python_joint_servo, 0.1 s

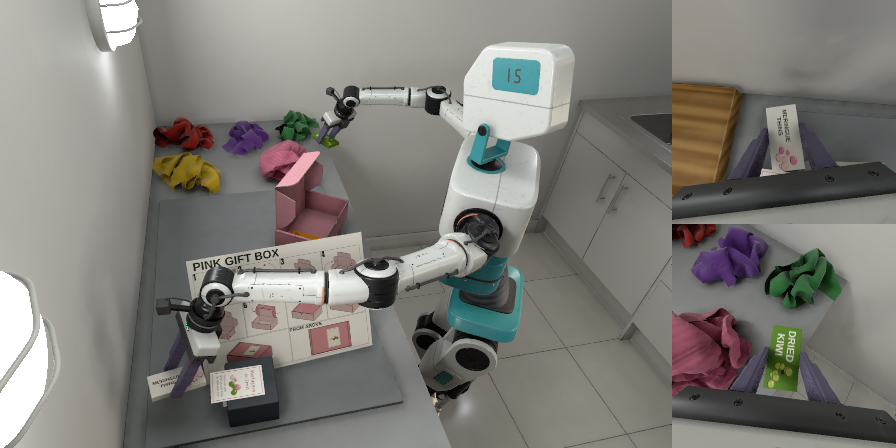R joints 99 46 -106 62 78 -63 50, 683 -462 967, 43 -24 -87, -49 -87 0, 55. L joints 110 58 -120 39 95 -66 27, 571 712 1013, 31 33 -89, 73 -68 0, 54. Torso joints 365. Base. Camera 96 1170 1932, 24 -74 -63, -94 -35 6
right.servo_j([1.723, 0.811, -1.855, 1.077, 1.358, -1.103, 0.868])
right.gripper.move(0.055)
left.servo_j([1.914, 1.019, -2.096, 0.677, 1.652, -1.146, 0.477])
left.gripper.move(0.054)
torso.move(0.365)
base.move(0.000, 0.000, 0.000)

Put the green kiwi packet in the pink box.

right.servo_j([1.738, 0.837, -1.856, 1.148, 1.342, -1.115, 0.896])
right.gripper.move(0.054)
left.servo_j([1.958, 1.047, -2.101, 0.742, 1.621, -1.167, 0.501])
left.gripper.move(0.053)
